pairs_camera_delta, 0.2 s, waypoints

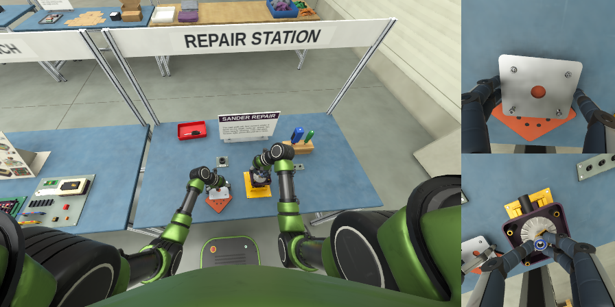R 156 106 865, 7 53 85, 98 12 -15, 10, tips 0 -13 144, 12 16 146, -12 12 146. L -69 212 956, 1 53 85, 100 -8 4, 111, tips 0 65 146, 12 -63 147, -12 -64 147. Base. Head -4 58. Camera 944, 0 -53 -85

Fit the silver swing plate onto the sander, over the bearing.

R: position x=+0 y=+1 z=+1 grip=+11 thumb thumb_x=+0 thumb_y=-6 thumb_z=+0 index index_x=+0 index_y=+5 index_z=+0 middle middle_x=+0 middle_y=+6 middle_z=+0 | L: position x=+0 y=+0 z=-1 rotation rx=+0.1 ry=-0.4 rz=+0.3 grip=-18 thumb thumb_x=+0 thumb_y=-32 thumb_z=+2 index index_x=+0 index_y=+26 index_z=+2 middle middle_x=+0 middle_y=+24 middle_z=+2 | base forward=+0 left=+0 turn_left=+0.0 | head pan=-0.1 tilt=+0.0
